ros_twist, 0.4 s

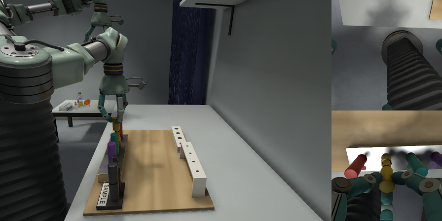R 331 -419 146, 0 -1 -100, -90 -44 0, 16, tips 0 -15 146, 14 8 146, -14 8 146. L 452 -25 360, 0 0 -100, 0 -100 0, 142, tips 0 82 147, 71 -41 147, -71 -41 147. Base. Camera 76 -1011 400, 58 74 -33, 79 -61 4

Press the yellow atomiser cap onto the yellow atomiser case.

right_twist: {linear: {x: 0.001, y: 0.001, z: -0.023}, angular: {x: 0.00, y: 0.00, z: 0.00}}
right_gripper: {position: 0.014}
right_thumb: {thumb_x: 0.000, thumb_y: 0.000, thumb_z: 0.000}
right_index: {index_x: 0.000, index_y: 0.000, index_z: 0.000}
right_middle: {middle_x: 0.000, middle_y: 0.000, middle_z: 0.000}
left_twist: {linear: {x: 0.000, y: 0.000, z: 0.000}, angular: {x: 0.00, y: 0.00, z: 0.00}}
left_gripper: {position: 0.142}
left_thumb: {thumb_x: 0.000, thumb_y: 0.000, thumb_z: 0.000}
left_index: {index_x: 0.000, index_y: 0.000, index_z: 0.000}
left_middle: {middle_x: 0.000, middle_y: 0.000, middle_z: 0.000}
cmd_vel: {linear: {x: 0.000, y: 0.000}, angular: {z: 0.000}}
